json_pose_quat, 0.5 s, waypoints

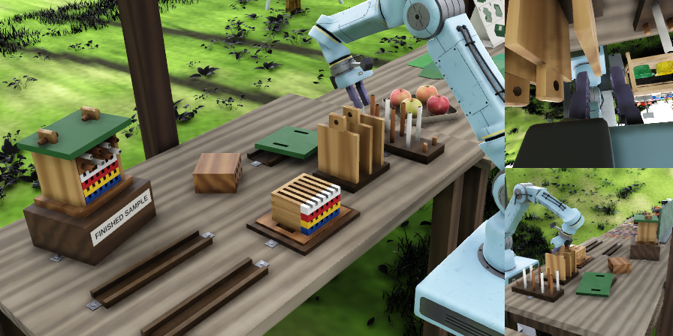R 532 -82 177, -50 1 -86, 0 -100 -1, 23. Base. Camera -295 1087 771, 64 -60 -47, -71 -70 -8
{"arm": {"position": [0.532, -0.082, 0.177], "rotation": [0.008, -0.965, 0.000, 0.261], "gripper": 0.023}, "base": [0.000, 0.000, 0.000]}

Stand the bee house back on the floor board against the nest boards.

{"arm": {"position": [0.534, -0.082, 0.140], "rotation": [0.001, -0.965, -0.003, 0.262]}}
